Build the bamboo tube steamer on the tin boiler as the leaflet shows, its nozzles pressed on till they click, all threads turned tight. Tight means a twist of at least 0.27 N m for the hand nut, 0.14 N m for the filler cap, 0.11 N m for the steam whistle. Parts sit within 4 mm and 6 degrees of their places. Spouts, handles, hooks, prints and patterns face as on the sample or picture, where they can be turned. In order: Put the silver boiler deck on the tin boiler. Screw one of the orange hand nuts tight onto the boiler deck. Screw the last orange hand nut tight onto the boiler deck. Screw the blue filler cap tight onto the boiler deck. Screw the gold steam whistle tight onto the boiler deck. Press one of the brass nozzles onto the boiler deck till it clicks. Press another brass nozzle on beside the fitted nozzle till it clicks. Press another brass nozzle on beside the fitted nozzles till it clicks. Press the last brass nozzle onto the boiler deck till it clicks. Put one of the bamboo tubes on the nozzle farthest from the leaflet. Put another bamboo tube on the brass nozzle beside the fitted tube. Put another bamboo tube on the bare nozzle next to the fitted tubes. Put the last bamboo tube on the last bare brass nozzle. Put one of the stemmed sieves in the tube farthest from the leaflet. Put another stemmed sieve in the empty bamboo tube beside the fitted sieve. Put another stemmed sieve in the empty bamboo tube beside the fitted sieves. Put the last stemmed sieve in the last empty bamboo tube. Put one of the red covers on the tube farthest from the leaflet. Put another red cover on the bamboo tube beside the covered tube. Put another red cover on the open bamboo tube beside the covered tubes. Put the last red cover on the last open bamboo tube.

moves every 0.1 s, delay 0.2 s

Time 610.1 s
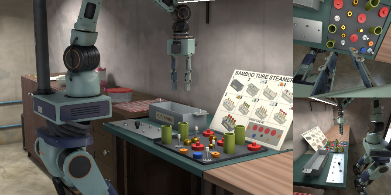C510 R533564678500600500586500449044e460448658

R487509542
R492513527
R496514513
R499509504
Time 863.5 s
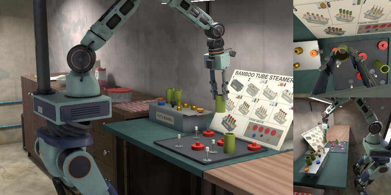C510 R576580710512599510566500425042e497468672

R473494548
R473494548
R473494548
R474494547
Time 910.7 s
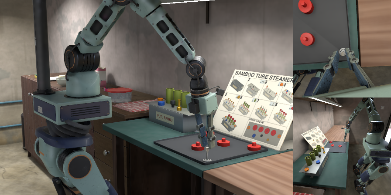C510 R554609625517597515566500425023e483474617

hold
R500500500500500500485
hold
hold
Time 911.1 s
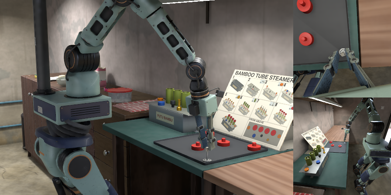C510 R554610625517597515566500425023e484475616

hold
hold
hold
hold
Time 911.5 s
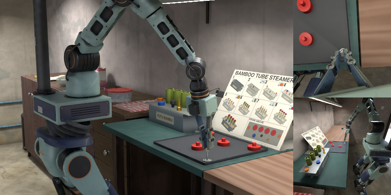C510 R554610625517597515566500425010e484475616

hold
R500487502
R500474505
R500467517
R500467531
R500473542
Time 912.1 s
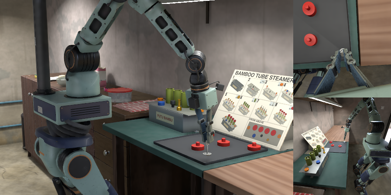C510 R554602627517597515566500425010e481472618

R501480549
R501484552
R501486553
R500487554
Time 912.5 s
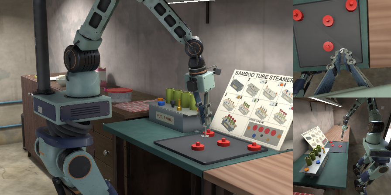C510 R554591646517597515566500425010e478463630

R501487554
R501487554
R501486554e501495522
R501486553
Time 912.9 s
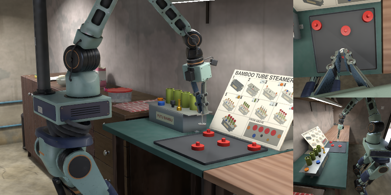C510 R554585670517597515566500425010e478458643

R500487553
R501487552
R501487553
R501487552
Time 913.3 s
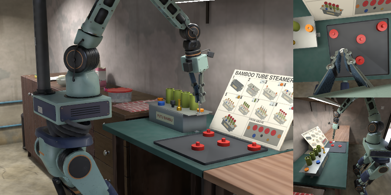C510 R554579694517597515566500425010e479456654

R500486554
R500487553
R501487552
R501487552
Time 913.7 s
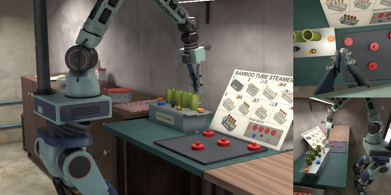C510 R554573718516598515566500425010e481456664

R501487553
R501489547
R500492540
R500500526
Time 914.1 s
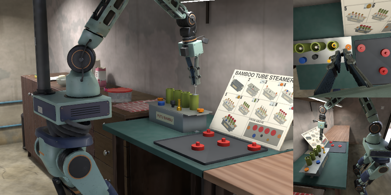C510 R554567741516598515566500425010e485459675

R500506513
R500505506
hold
hold
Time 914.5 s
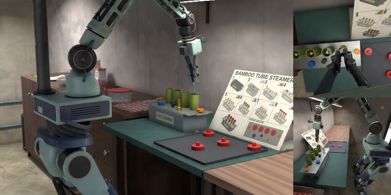C510 R554568751516598515566500425010e488462681

hold
R501501500
R501503500e503502497
R500504500
R500505499
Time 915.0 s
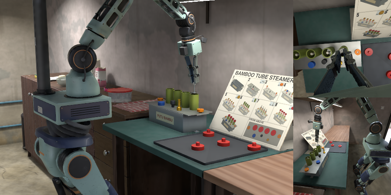C510 R554568751516597515566501425010e488462682

R500505499
R500505500
R500505500
R500505500
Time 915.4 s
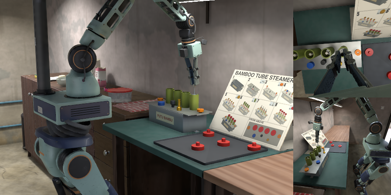C510 R554570751516597515566501425010e489463681

R500505500
R500505500
R500506500
R500506500
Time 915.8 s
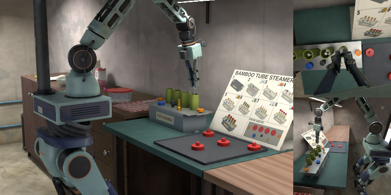C510 R554572751516597515566501425010e490464682

R500505500
R500504500
R500505500
R500505500
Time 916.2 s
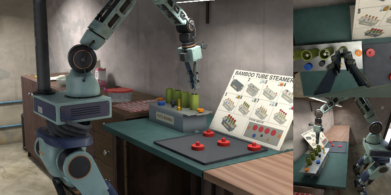C510 R554575751516597515566501425010e491464682

R500505500
R500505500
R500506500
R500506500
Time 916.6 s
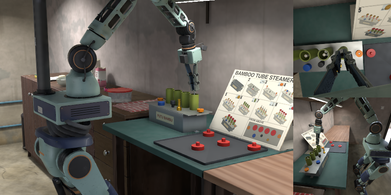C510 R554577751516597515566501425010e492465682

R500505500
R500505500
R500504500
hold
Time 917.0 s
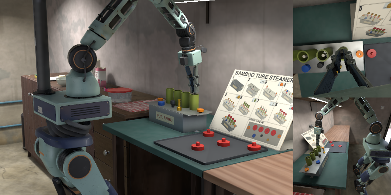C510 R554579751516597515566501425010e493466683

hold
hold
R500500500500500500506
hold
hold
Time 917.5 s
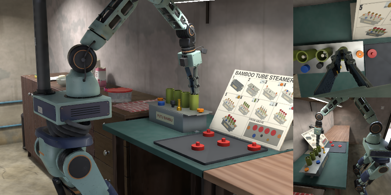C510 R554580751516597515566501425010e493466683

hold
hold
hold
hold
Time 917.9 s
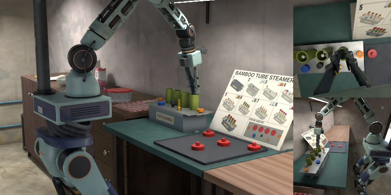C510 R554580751516597515566501425017e493466683

hold
hold
R500489497
R502480493
R505483483
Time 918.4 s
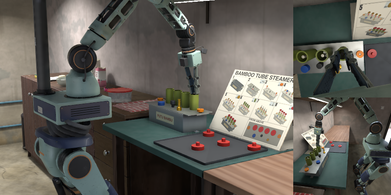C510 R554580751516597515566501425017e493466683

R508493472
R511507461
R513518456500500501510
R513527456
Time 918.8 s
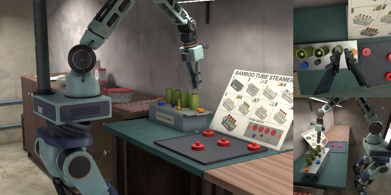C510 R556574744516597515566501425017e490463678

R512532458499500500500e514509481
R511537462499500500500
R509541467
R507544475
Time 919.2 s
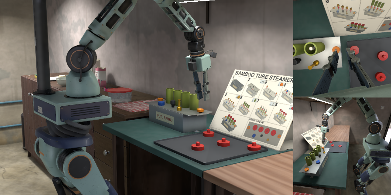C510 R562585725516598515566501425027e494465669

R504543483499500500500
R502533492
R501522498
R501510500
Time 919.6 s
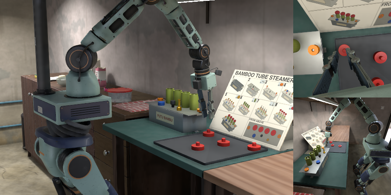C510 R565604713515598515566501425027e503473666

R500503500
hold
hold
R500500500
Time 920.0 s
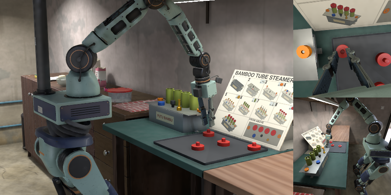C510 R566610713515598514566500425027e506476667

R500501500
R500508500
R500515500
R500516500
R500513500
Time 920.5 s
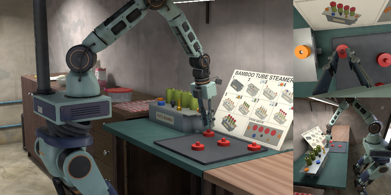C510 R566612713515598514566500425027e506477668

R500507500
hold
hold
R500500500500500500482
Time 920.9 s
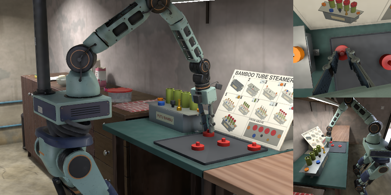C510 R566617713516598514566500425027e509480669

R500500500
hold
hold
hold
hold
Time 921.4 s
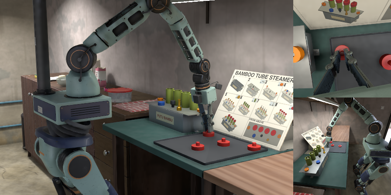C510 R566617713516598514566500425014e509480669

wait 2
R500488500
R499474501
R498461504
R497454507
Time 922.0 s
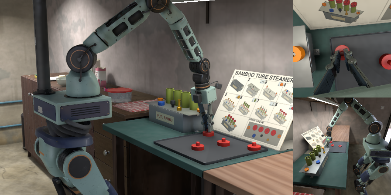C510 R566615713516598514566500425014e508479669

R494451513
R491452519
R489457526e480483504
R486462531
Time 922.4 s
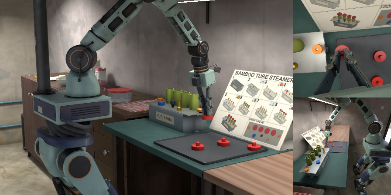C510 R564595716516598514566500425014e499469667

R484468535
R482471540
R480477543
R480482544
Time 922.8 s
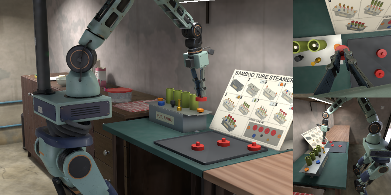C510 R558578729516598514566500425014e490462671

R479487545
R480490545
R479493546
R478495547
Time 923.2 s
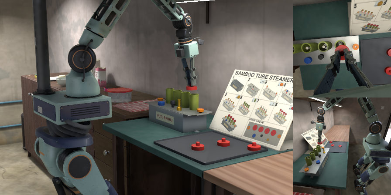C510 R548569749515598514566500425014e486460680

R478497548
R478499547
R478501548e503513527
R479503547
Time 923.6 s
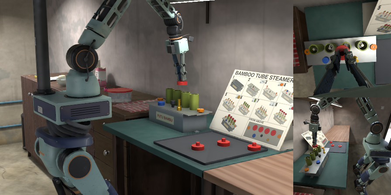C510 R539567769515598514566500425014e485463691

R481508541
R484512533501500500500
R491515520
R496515509
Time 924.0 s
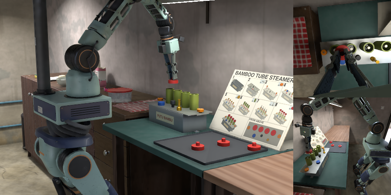C510 R529569789515598513566500425014e485469704

R499509502
hold
hold
R500500500
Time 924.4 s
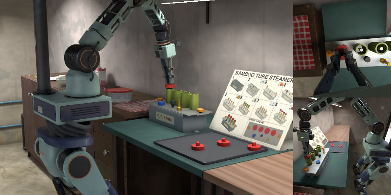C510 R526574795515598514566501425014e486472708

hold
R500502500
R500504499
R500505499
R500504500
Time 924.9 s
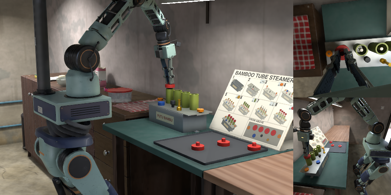C510 R527575795515598514566501425014e486472708

R500504500
R500505500
R500505500
R500504501
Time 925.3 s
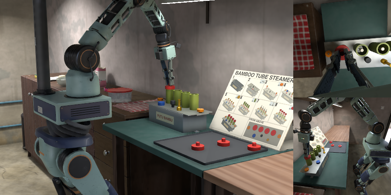C510 R526577794515598514566501425014e486473709

R500504500
R500504500
R500503500
hold
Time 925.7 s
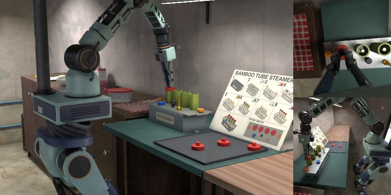C510 R527579795515598514566501425014e487473709

hold
R500500500500500500512
hold
hold
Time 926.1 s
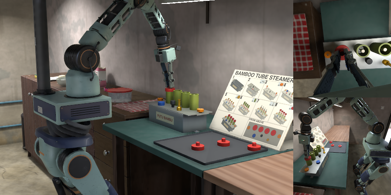C510 R527579795515598514566501425014e487474710

hold
hold
hold
R500487499
R501474497
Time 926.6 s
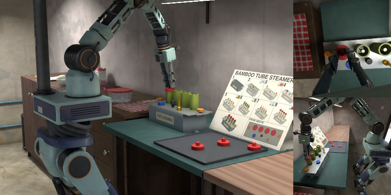C510 R527579795515598514566501425026e487474710

R504468489
R509473479
R514484467
R518494455
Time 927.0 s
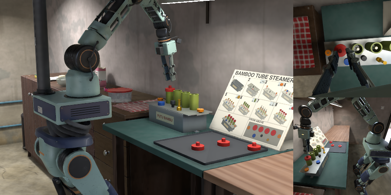C510 R528569791515598514566501425026e485470706

R520504451e503488468
R521510450
R520514451
R520514451
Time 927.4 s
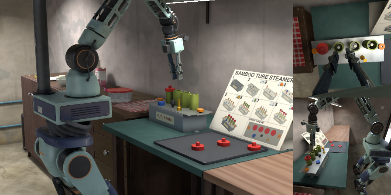C510 R536567772515598515566501425026e484463693

R520514451
R520514450
R519514451
R520514450
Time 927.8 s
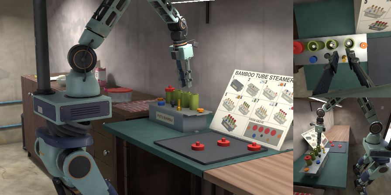C510 R545573750515598515566501425026e486460682

R520514449e508503475
R520514450
R521514450
R520514450
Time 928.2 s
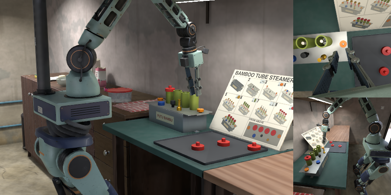C510 R554580728515598515566501425026e488460672

R519514451
R520514451
R520514451
R520516451
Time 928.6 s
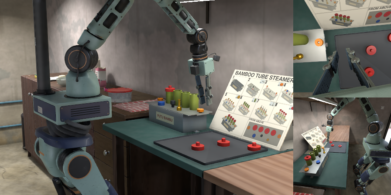C510 R563586706515598515566501425026e492463661

R519521453
R517526457e515520475
R514532465
R511535474
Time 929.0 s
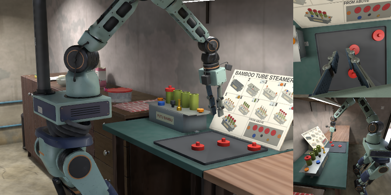C510 R572594685515598515566501425026e497469650

R506530487
R502521495
R500511499
R500503500
